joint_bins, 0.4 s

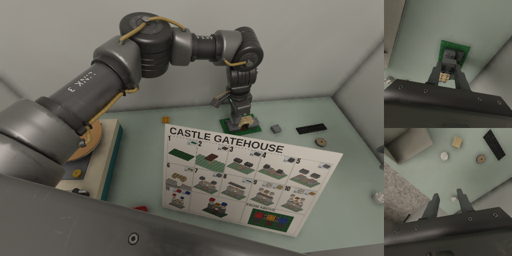R joints 127 61 -127 121 -78 13 -114, 422 -422 215, 0 0 -100, 98 -17 0, 43. L joints 90 -6 -102 65 -71 4 98, 568 -50 96, 6 -12 -99, 90 44 0, 30. Torso joints 743. Base. Camera 120 16 628, 56 13 -82, 23 -97 0

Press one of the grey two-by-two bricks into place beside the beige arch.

128 128 128 128 128 128 128 99 126 129 127 128 129 126 130 0 128 128 128 128
